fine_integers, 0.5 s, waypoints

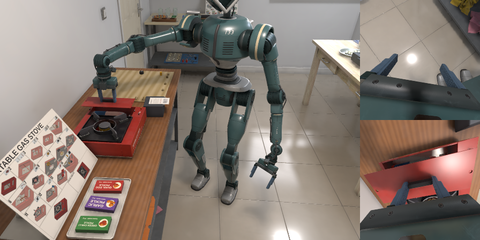R 591 -380 959, 0 0 -100, -45 89 0, 59. L 224 370 467, 51 -17 -84, -35 -94 -2, 110. Base. Camera 1447 608 1618, -71 -46 -53, -54 84 -1
59075,-38015,95863,7286,-30515,44,5904,22382,37031,46747,28993,-5263,8463,11000,0,0,0

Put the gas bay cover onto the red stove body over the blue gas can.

63094,-35061,95125,7119,-30518,45,4909,22329,37006,46757,28985,-5261,8473,11000,45,24,1
